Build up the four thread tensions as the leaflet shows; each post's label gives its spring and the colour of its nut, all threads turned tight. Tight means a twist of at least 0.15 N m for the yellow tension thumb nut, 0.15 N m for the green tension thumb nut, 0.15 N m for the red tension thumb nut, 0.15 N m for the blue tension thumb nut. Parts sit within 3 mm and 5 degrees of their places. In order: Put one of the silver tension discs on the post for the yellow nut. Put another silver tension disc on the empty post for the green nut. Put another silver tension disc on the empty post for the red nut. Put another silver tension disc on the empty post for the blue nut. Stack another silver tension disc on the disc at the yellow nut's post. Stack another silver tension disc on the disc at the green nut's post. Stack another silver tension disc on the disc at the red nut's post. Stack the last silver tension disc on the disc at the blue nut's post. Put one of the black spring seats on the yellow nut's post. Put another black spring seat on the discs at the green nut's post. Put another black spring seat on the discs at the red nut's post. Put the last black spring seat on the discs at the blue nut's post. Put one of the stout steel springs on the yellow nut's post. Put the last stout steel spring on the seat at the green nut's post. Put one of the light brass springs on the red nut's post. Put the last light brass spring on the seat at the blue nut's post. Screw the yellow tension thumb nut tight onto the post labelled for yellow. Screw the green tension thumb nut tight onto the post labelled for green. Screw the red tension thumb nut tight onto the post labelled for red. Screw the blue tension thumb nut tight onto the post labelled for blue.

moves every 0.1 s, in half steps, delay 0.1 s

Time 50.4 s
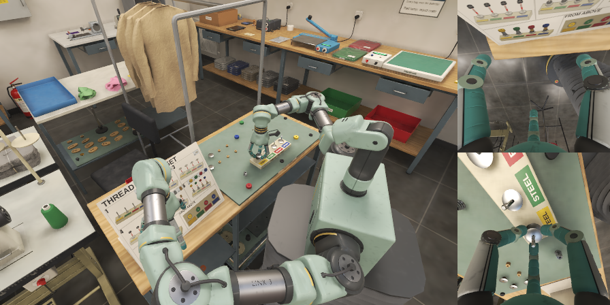C542 R532701472500600500473500404027t500479646i519510646m482511646e597643499 L448665350500600500536500593142t500582647i571459647m429459647e474618286

R502512499
R502506499t500503499i496497499m503498499
R502502499500498500500t500501500i499499500m501499500
R501500498500496500500t500499500i501500500m499500500
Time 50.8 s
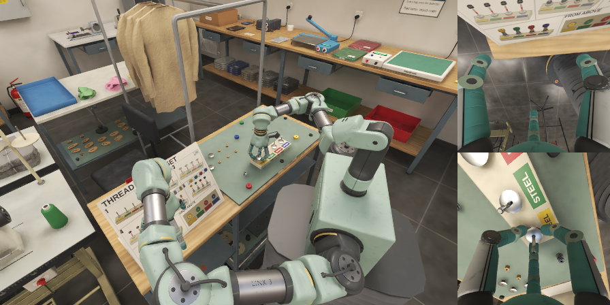C542 R532703472500600500473500404027t500479647i520511647m482511646e597644499 L448665350500600500536500593142t500582647i571459647m429459647e474618286

R501498498t500498500i502501500m498501500
Rt500497500i503502500m497502500
Rt500496500i504502500m496503500
Rt500494500i504503500m495503500
